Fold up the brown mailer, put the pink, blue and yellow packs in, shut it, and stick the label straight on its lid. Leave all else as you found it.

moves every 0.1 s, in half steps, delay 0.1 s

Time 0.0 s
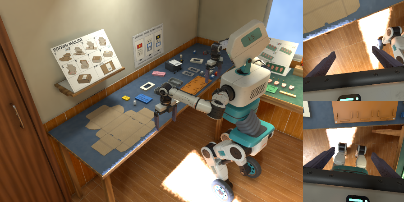C536 R608751663500600500579500562128e663697712 L511761544500600500578500562128e576704508

hold
R500496500 L500496500
R500486500e500486500 L500486500e500486500
R500472500e500470500 L500472500e500470500
R500460500e500460500 L500460500e500460500
R500452500e499456498 L500452500e500458500
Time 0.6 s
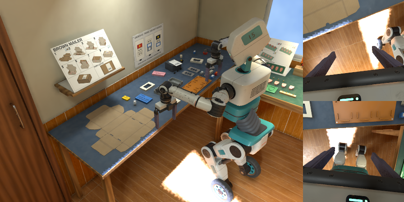C536 R608745663500600500579500562128e663691712 L511755544500600500578500562128e576699508

R500450500e499456498 L500450500e498456501
R500456500e500458500 L500456500e500458500
R500460500e500460500 L500460500e500458500
R500458500e500458500 L500458500e500460500
R500458500e500458500 L500458500e500458500
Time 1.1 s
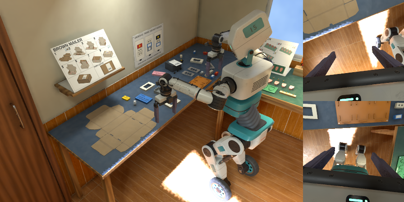C536 R608732663500600500579500562128e663679712 L511742544500600500578500562128e576687508

R500458500e500458500 L500458500e500458500
R500460500e500458500 L500460500e500458500
R500458500e500458500 L500458500e500458500
R500460500e500458500 L500460500e500458500
R500464500e500460500 L500464500e500460500
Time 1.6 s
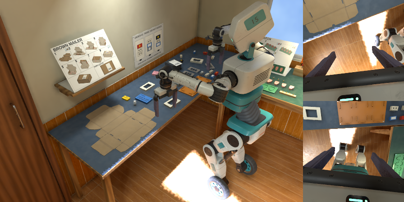C536 R608722663500600500579500562128e663669712 L511731544500600500578500562128e576678508

R500472500e499466502 L500472500e502462499
R500484500e499480502 L500484500e501476498
L500496500
hold
R500500500
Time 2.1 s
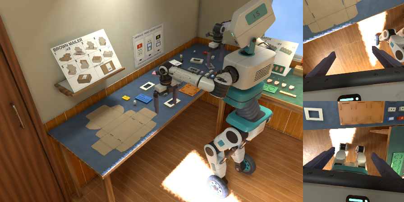C536 R608717663500600500579500562128e663662712 L511727544500600500578500562128e576670508

hold
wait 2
R494500500501498502500
R485504500502496506500
R477506499503492510500e501492496
R468508499504488511500e502488493
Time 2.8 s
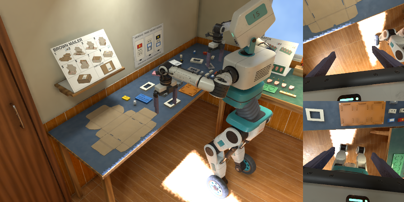C536 R606718663497600501577502563128e663662712 L511726544500600500578500562128e576670508

R460510500505484515500e500490494
R452512500506480519500e501490496
R444510500508476525500e502486493
R435508501510472526500e501486491
R431506500514466527500e501484489
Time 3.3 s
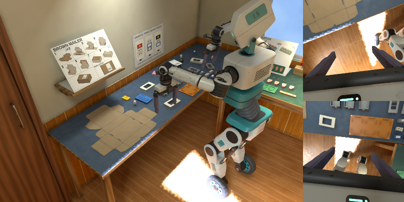C536 R592720663479598505563510577128e663659710 L511726544500600500578500562128e576670508

R427502499518460530500e501482489
R424498496521456533500e503480489
R420496493525450534500e502480487
R423492488529444535500e504480484
R427486480534438536500e505476484
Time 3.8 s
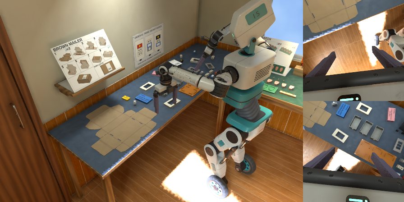C536 R571721662449586508522504597128e662653706 L511726544500600500578500562128e576670508

R435484472538432535500e503476482
R443486465543428533500e502476480
R454486460548424533500e504476480
R466482456552420534500e509476483
R474476462557418535500e513478488
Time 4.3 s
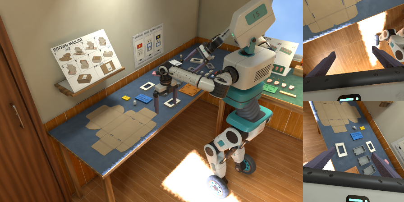C536 R556717654424565494461462584128e663647700 L511726544500600500578500562128e576670508

R483472472562416538500e519482492
R494466481565416541500e525488501
R509468481563416541500
R527476471560418538500
R549490454554418532500
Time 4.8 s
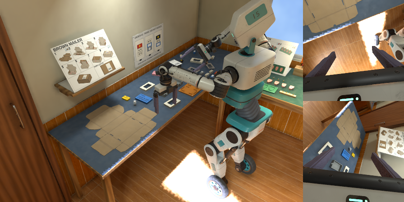C536 R554709646421548462447415501128e669643700 L511726544500600500578500562128e576670508

R569504439546416526500e513506515
R589518435542414521500e509516522
R604532450540416515500e506516519
R612544468541418511500e505514515
R613554495542422508500e505514515
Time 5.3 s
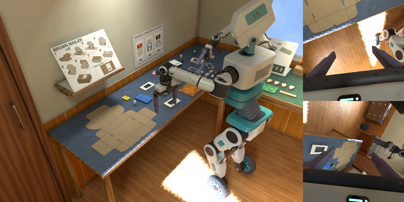C536 R577714632454558433494422437128e672646704 L511726544500600500578500562128e576670508

R609560523543426504500e502514514
R603562548546430501500e502512514
R592558570547434498500e502512512
R581552588547440496500e501512510
R568544600548448494500e501512510
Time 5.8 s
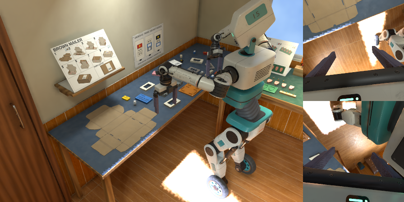C536 R605730644495585448545455423128e674649708 L511727544500600500578500562128e576670508

R557534610548454492500e500510508
R546524616547458490500e500508508
R537514614545464490500e500508506
R529504610543470491500e500508506
R524494606541474490500e500508506
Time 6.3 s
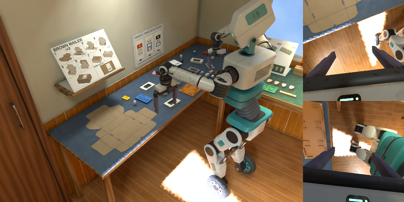C536 R618737672514598487571480432128e675651710 L511726544500600500578500562128e576670508

R519486597537478491500e499506504
R514482586535484491500e499506504
R511480576531488493500e497506503
R509478564527490492500e499504502
R508478554523492493500e498502501
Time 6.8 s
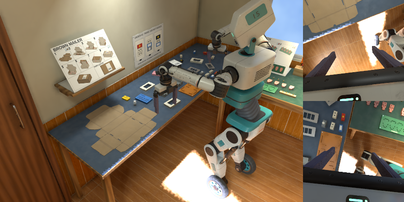C536 R624732700522594526583496444128e676654712 L511726544500600500578500562128e576670508

R507482544519494494500e500502500
R506486532515496495500e501502502
R503490522510498497500e499502502
R501494510
R501498502502500499500
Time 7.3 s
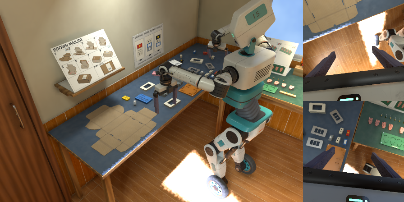C536 R626728709525589539585500447128e676654713 L511726544500600500578500562128e576670508

R500500500
hold
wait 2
L496502501
L490506507501502502500
L484512515499506504500
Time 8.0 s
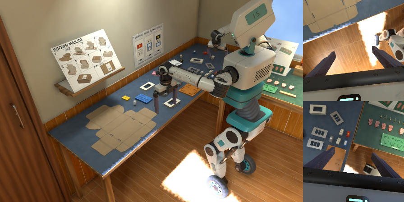C536 R626728709525588540585500447128e676654713 L511727544500600500578500562128e575670508

L476520524500508506500
L466526533500510508500
L458530542502512512500
L454534554502514514500
L450538568505518515500
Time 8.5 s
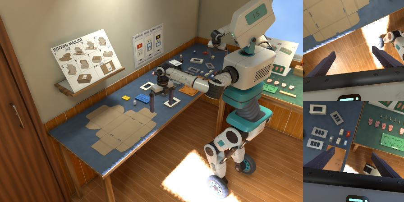C536 R626728709525588540585500447128e676654713 L503732552493600501583505555128e570673510

L447542581505522517500e451532517
L446544596506526521500e448538520
L449544614511528524500e449536524
L457542632513530523500e446538529
L464540651518536524500e444540536
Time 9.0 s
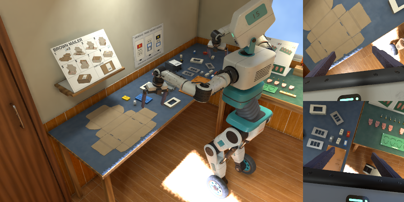C536 R626728709525588540585500447128e676654713 L488746580476596511592519534128e552684517

L479534672523540527500e443544545
L499528689525542528500
L518514704532546528500
L541498717535556531500
L554470724537568547500
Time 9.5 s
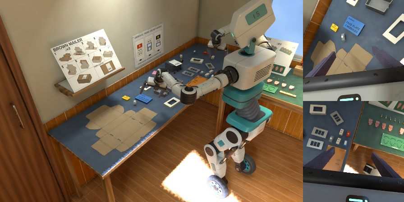C536 R626728709525588540585500447128e676654713 L487753631465582545592538503128e537697533

L555436709536580569500
L559406679532586591500e475534549
L566388647530582606500e482518537
L581380622531578616500e486516536
L597378598530570620500
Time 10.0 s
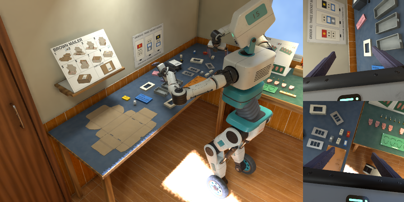C536 R626728709525588540585500447128e676654713 L502734678470541586536588471128e530705545

L608386574532562618500
L618398552533556615500
L621414534534552611500
L623438519533550607500
L625466506532548605500
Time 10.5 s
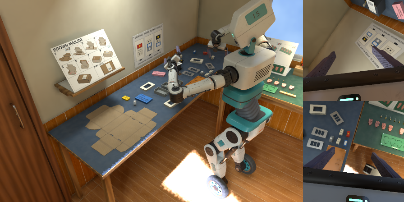C536 R626728709525588540585500447128e676654713 L533705697509497600427568509128e527708554

L624494494531546601500
L614518484528546598500
L602540477527546594500
L584560474524546591500
L566574469521544588500
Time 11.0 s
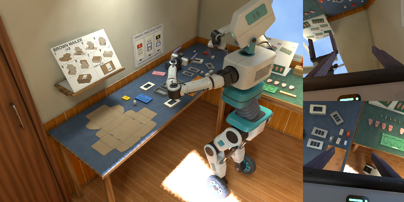C536 R626728709525588540585500447128e676654713 L568707693559505581425466557128e525708565

L544582468517542583500
L527586467513542578500
L510584470510540572500
L493582471506536567500
L481576472504534561500e498500521
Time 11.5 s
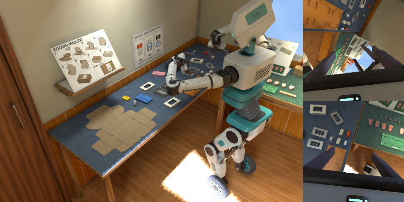C536 R626728709525588540585500447128e676654713 L576730685569545557496424565128e524706572

L472566475502532554500e499500523
L466558477500530548500
L464548479498524542500
L466538483497520537500
L466530485497518532500
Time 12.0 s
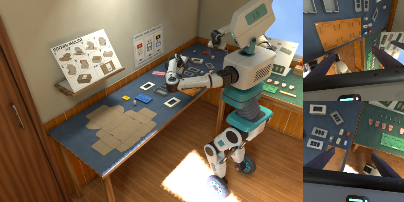C536 R626728709525588540585500447128e676654713 L567747678554574540548434557128e523704577

L471524488497514526500
L479518492497510518500
L486510494499508511500
L493504496500504506500e501506502
hold
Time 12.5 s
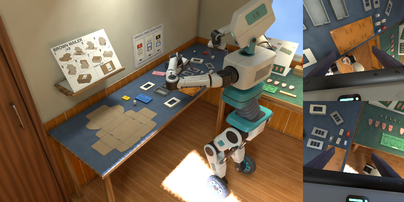C536 R626728709525588540585500447128e676654713 L561752676543583534566445552128e523703579

hold
L501500502
hold
hold
B500500504
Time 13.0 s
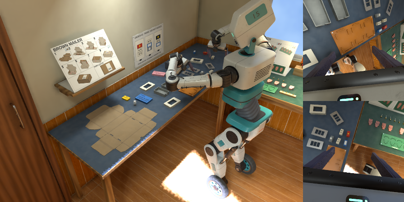C536 R626728709525588540585500447128e676654713 L561752676543584534566445552128e523704579

B501500510
B502500516
B502500522
L498500499 B503500528
B503500533
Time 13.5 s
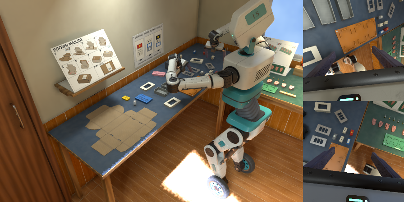C536 R619728708523588541588500452128e671654714 L557752671541584536563445556128e524704573

R498500499 B504500538
B504500544
B505500549
B505501554
B505501558
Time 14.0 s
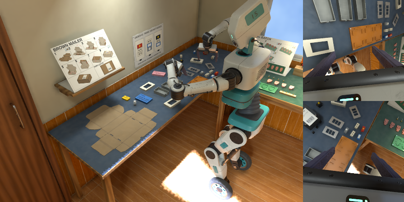C536 R598728701515588545595500469128e646654717 L544752653533584543551445566128e531704549

L499500498 B506500562
B507500566
B507500570
R498500499500498500500 B507501573
B507501576
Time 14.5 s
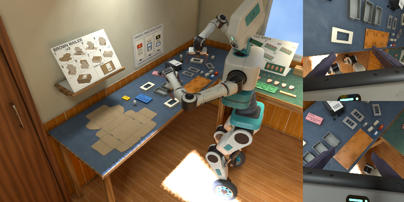C536 R572728685503588547600500496128e615654713 L532752624521584550532445577128e547704521

B507501578
B508500580
L502500499 B508500581
B508500583
B508501584
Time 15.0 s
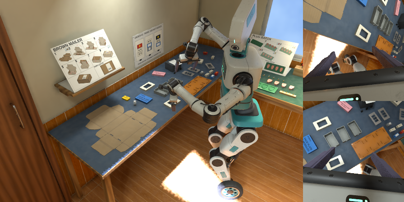C536 R548728658488588545596499527128e580654698 L529752588505584554507445583128e575704495

B508501584
B508501583
L500500500 B508501582
B508500582
B507500581
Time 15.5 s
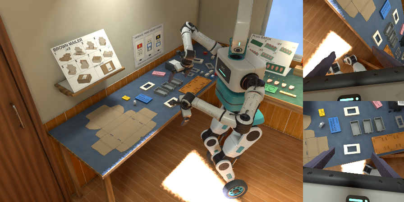C536 R534728628475588540585499553128e556654677 L536752555489584554483445582128e603704480

B507501578
B507501576
R500500500 B507500573
B507500570
B507500567
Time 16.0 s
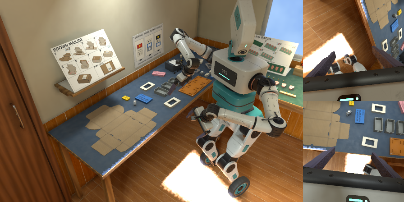C536 R530728594465588531565499576128e536654647 L553752525473584548459445573128e639704473

B506501563
B506501559
B505500555
L498500501 B505500550
R499500502 B504500544
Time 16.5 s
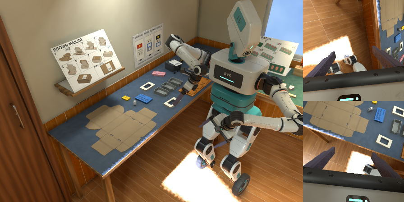C536 R534728566458588521544500590128e526654615 L573752504462584540443445561128e673704476

B504500539
B503500534
B503500529
B502500523
L498500501 B502500516
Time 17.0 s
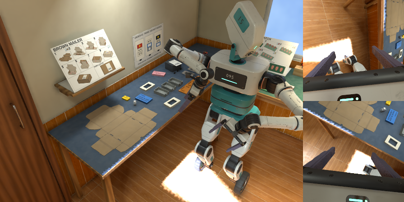C536 R538728552456588516533500594128e524654601 L585752496458584535435445553128e688704480

R499500502 B501500510
B501500505
B503500501
B509500500
R499500498500502500500 B517500500
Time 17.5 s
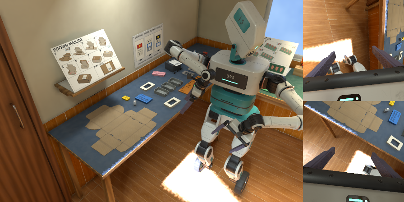C536 R538728550455588515531500595128e523654598 L586751494457584534434445552128e689704481

B526500500
R499502498500500500500 B534500501
B541500501
B546500501
B552500500
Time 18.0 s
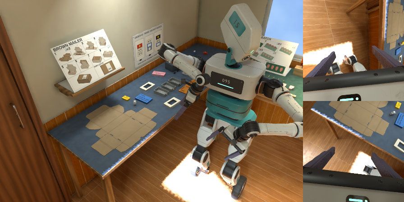C536 R526728534455588515531500595128e511654582 L574752478457584534434445552128e677704465

B557500500
B561500501
B564500501
B567500501
B569500501
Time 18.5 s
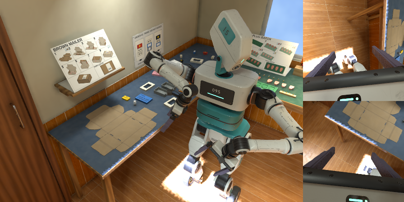C536 R505728506455588515531500595128e489654554 L553752451457584534434445552128e655704438

B570500501
B569500501
B568500500
L501500502 B565500500
B562500501
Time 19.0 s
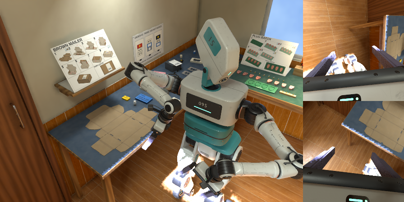C536 R481728476455588515531500595128e466654524 L529752421457584534434445552128e632704408

B559500501
B554500501
B549500501
B543500500
B536500500
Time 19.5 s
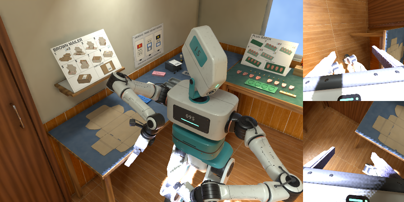C536 R463728453455588515531500595128e448654501 L511752398457584534434445551128e615704385

B528500500
B521500500
B514500500
hold
B501500497
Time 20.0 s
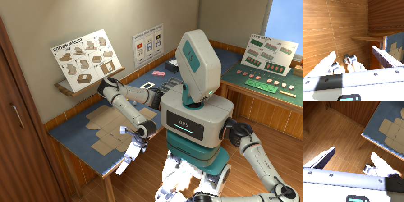C536 R457728444455588515531500595128e442654493 L505752390457584534434445551128e608704377

L501498502 B500500492
B501500485
B502500477
R498500501 B503500471
R499500502 B503500465
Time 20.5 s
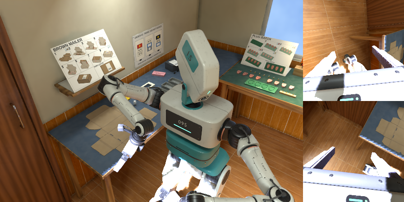C536 R453728451456588517537500593128e441654500 L497752393459584537438445556128e599704373

L498500501 B503500459
B504500453
B505500447
B505500442
B505500438
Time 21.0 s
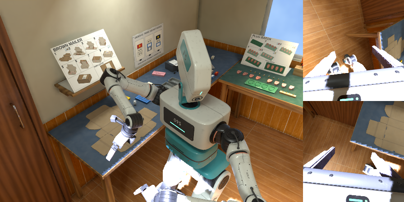C536 R444728469460588525554500584128e441654519 L477752404467584544449445567128e573704364

B505500434
B505499430
R499500502 B505499426
L499500502 B506500423
B506500421
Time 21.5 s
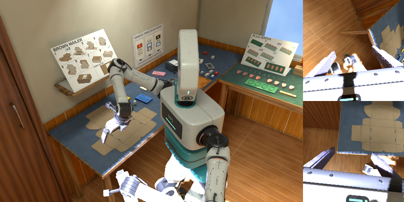C536 R438728498469588535575500566128e449654547 L451752426480584551469445578128e533704362

B507500420
B507499419
B506499418
B506499417
B506500417
